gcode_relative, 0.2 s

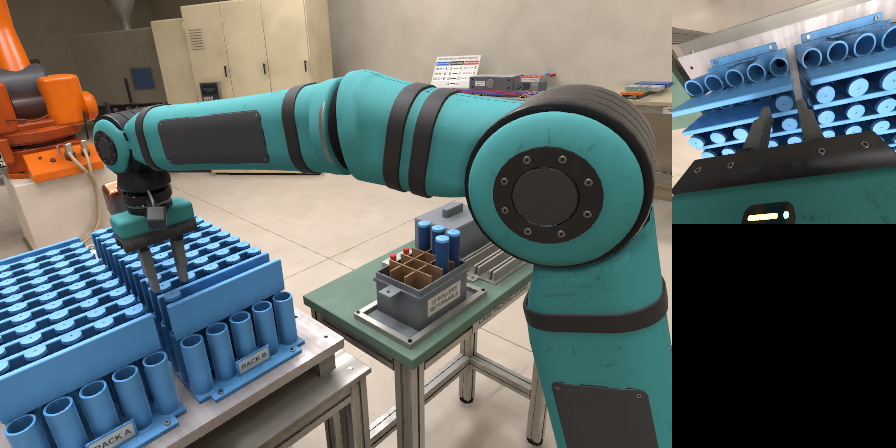R 759 -86 198, 1 0 -100, 39 92 0, 36. Camera 211 358 536, 43 -82 -38, -89 -44 -8

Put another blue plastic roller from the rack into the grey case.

G91 G1 X-0.1 Y0.0 Z-0.5 A-0.2 B0.2 C0.1 S35.6
